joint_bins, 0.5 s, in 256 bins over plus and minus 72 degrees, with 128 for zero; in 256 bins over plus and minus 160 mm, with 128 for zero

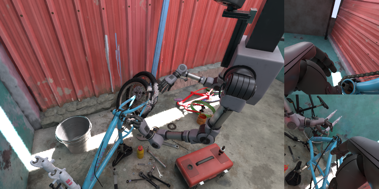R joints 0 15 100 -110 70 100, 441 -111 552, 31 32 -89, 23 89 40, 96, tips 15 -12 123, 26 105 124, 5 106 125, -16 106 122, -40 102 103. L joints 2 1 62 0 64 2, 535 274 542, 100 -2 0, 0 0 -100, 28, tips 15 -24 124, 22 -67 126, 5 -68 125, -11 -40 66, -27 -38 60. Torso joints 205. Base. Camera 174 877 1335, 33 -70 -64, -90 -44 1

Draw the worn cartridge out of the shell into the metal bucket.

128 128 128 128 128 128 255 128 128 128 128 128 128 128 128 128 128 128 128 128 128 128 131 123 128 141 124 135 70 128 126 128 128 127 128 128 128 128 128 128 129 128 128 128 128 128 128 128
